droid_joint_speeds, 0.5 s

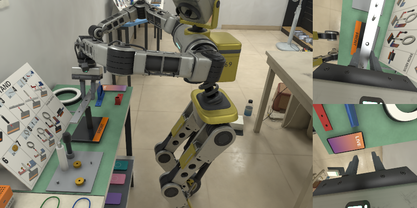R joints 110 54 -123 94 -79 73 -50, 468 -314 897, 0 0 -100, 99 -11 0, 40. L joints 101 13 -101 81 93 -95 -34, 485 68 951, 5 25 -97, 98 -18 0, 27. Torso joints 378. Base. Camera 324 1006 1472, -11 -85 -52, -99 12 1

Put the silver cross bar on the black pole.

[0.00, 0.00, 0.00, 0.00, 0.00, 0.00, 0.00, 0.64, -0.02, 0.00, -0.04, 0.01, -0.01, 0.05, 0.02, 1.00, 0.001, 0.000, 0.000, 0.000]
